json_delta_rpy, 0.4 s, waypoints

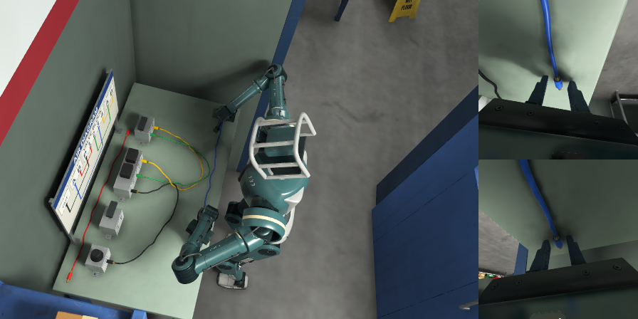R 288 -466 19, 0 -50 -86, 100 -1 0, 32. L 290 243 19, 20 46 -86, -92 39 0, 39. Base. Camera 268 835 1910, -5 -49 -87, -97 -18 15

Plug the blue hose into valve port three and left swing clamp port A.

{"right": {"position": {"x": 0.0, "y": -0.1, "z": -5.4}, "rotation": {"roll": -0.1, "pitch": -0.1, "yaw": 0.0}, "grip": 0.00}, "left": {"position": {"x": 0.0, "y": 0.0, "z": -5.4}, "rotation": {"roll": 0.1, "pitch": -0.1, "yaw": -0.1}, "grip": 0.00}, "base": {"forward": 0.2, "left": 0.0, "turn_left": 0.0}}
